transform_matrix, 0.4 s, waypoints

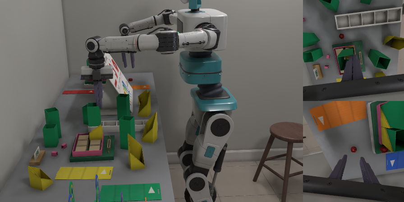R 406 -585 108, -9 -19 -98, 92 -40 -1, 44. L 536 358 180, 0 1 -100, -100 -1 0, 0. Base. Camera 395 1840 719, -5 -94 -34, -100 6 -2
right matrix: 0.388 0.917 -0.091 0.406 0.897 -0.398 -0.191 -0.585 -0.212 -0.007 -0.977 0.108; gripper: 0.044
left matrix: 0.014 -1.000 0.001 0.536 -1.000 -0.014 0.005 0.358 -0.005 -0.001 -1.000 0.180; gripper: 0.000
base: 0.000 0.000 0.000

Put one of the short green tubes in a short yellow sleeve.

right matrix: 0.389 0.916 -0.102 0.403 0.885 -0.402 -0.236 -0.587 -0.257 0.002 -0.966 0.061
left matrix: 0.015 -1.000 0.002 0.531 -1.000 -0.015 0.004 0.364 -0.004 -0.002 -1.000 0.158
